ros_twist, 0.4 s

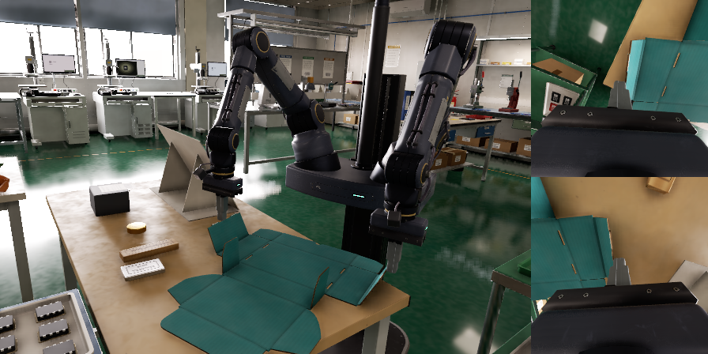R 477 -240 877, 0 -1 -100, 1 -100 1, 0. L 473 248 877, 0 1 -100, 1 -100 -1, 0. Base. Camera 1269 408 1290, -81 -52 -28, -55 84 4

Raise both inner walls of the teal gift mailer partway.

right_twist: {linear: {x: 0.004, y: -0.081, z: -0.068}, angular: {x: 0.00, y: 0.00, z: 0.00}}
right_gripper: {position: 0.000}
left_twist: {linear: {x: 0.000, y: 0.082, z: -0.068}, angular: {x: 0.00, y: 0.00, z: 0.00}}
left_gripper: {position: 0.000}
cmd_vel: {linear: {x: 0.000, y: 0.000}, angular: {z: 0.000}}
